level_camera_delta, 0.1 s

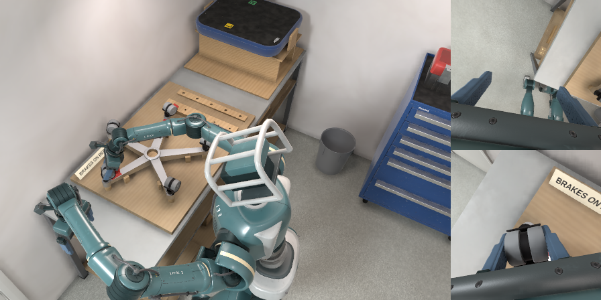R -444 1332 999, -40 90 -14, -30 1 95, 52. L -401 1107 588, 0 100 0, 31 0 95, 110. Base. Camera 1476, 3 76 65, 100 -5 0

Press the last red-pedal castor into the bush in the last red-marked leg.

R500511500500500500490 L500500500 B500500500
